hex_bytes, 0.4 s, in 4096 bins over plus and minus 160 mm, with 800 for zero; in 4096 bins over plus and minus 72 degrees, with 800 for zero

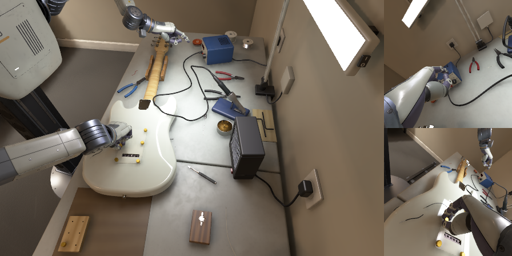R -255 635 416, 0 100 0, 10 0 99, 3, tips 16 38 124, 24 54 125, 6 57 125, -10 42 57, -22 41 52. L -79 578 938, 37 93 9, -90 38 -22, 0, tips 33 -78 94, 29 -110 121, 5 -40 64, -10 -37 59, -22 -37 54. Base. Camera 716, 0 79 61, 100 0 0

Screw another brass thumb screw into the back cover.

8057FC8018067FDA16FFF7EF8367E97FD7E77FB8037E17F97F480E7F4800800800800800800800800800FFF800800800800800800800800800800800800800800800800800800
